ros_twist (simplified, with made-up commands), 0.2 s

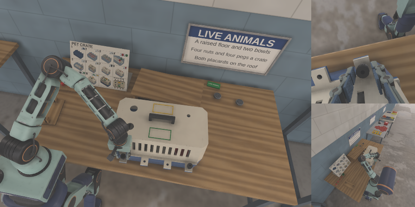R 146 -388 190, 0 1 -100, -5 100 1, 37. Base. Camera -222 -567 1192, 58 6 -81, 17 -98 5

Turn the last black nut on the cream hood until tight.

twist: {linear: {x: 0.000, y: 0.001, z: 0.003}, angular: {x: 0.01, y: -0.01, z: 2.06}}
gripper: {position: 0.037}
cmd_vel: {linear: {x: 0.000, y: 0.000}, angular: {z: 0.00}}
